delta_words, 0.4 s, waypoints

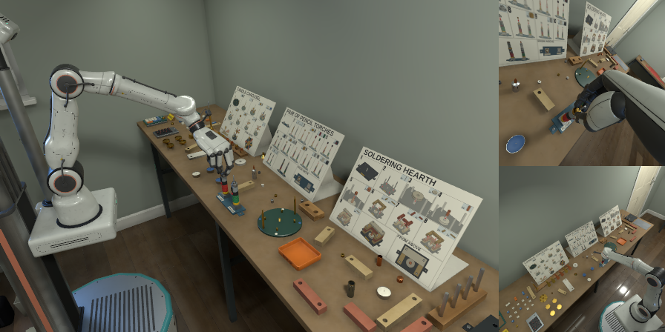R -158 690 1250, 2 100 1, 81 0 -58, 7, tips 21 53 175, 34 82 177, 9 82 177, -14 61 80, -32 60 72. Base. Camera 827, -3 48 88, 100 7 0

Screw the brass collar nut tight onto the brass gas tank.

R left 1 down 3 away 1 cw 42 tipleft 1 close 7t501506498i499497499m500498499r499500500l500500500 B500500500
